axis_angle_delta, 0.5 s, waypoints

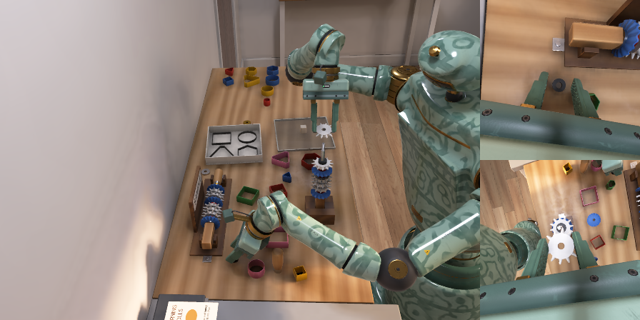R 437 -81 293, 12 37 -92, 95 -31 0, 39. L 721 40 35, 48 -26 -84, -45 -89 2, 37. Base. Camera 818 816 937, -13 -78 -61, -97 22 -6

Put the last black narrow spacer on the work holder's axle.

right position: 1.0 2.8 -0.8; rotation: 0.39 -0.83 -0.39 0.1; gripper: 3.0
left position: 0.0 -0.1 -1.9; rotation: -0.72 -0.69 0.00 0.6
base: 0.0 0.0 0.0
